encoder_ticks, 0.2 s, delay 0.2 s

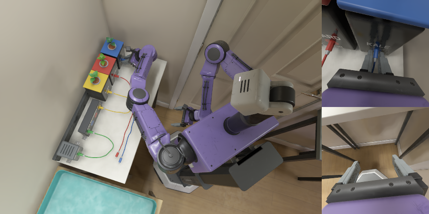R joints 100 -10 33 133 -17 80 114, 264 27 818, 47 48 -74, 72 -70 0, 94. L joints 81 2 72 47 22 89 76, 708 119 896, 53 47 -70, 66 -75 0, 20. Torso joints 794. Base. Camera 70 362 1967, 24 -24 -94, -52 -85 8
3181,1935,2420,3557,1850,2954,3342,94,2967,2066,2865,2581,2302,3056,2918,20,794,0,0,2048

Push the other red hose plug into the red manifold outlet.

3181,1935,2421,3556,1851,2953,3342,94,2970,2066,2862,2587,2299,3062,2921,25,794,0,0,2048
